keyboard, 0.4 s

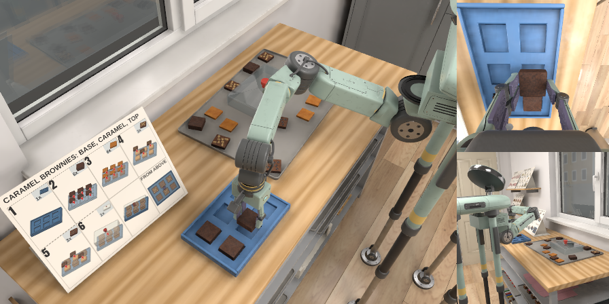R 54 913 596, 0 100 0, 80 0 -60, 49. Base. Camera 989, 0 74 67, 100 0 0

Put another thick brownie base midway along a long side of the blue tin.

> f11 x4
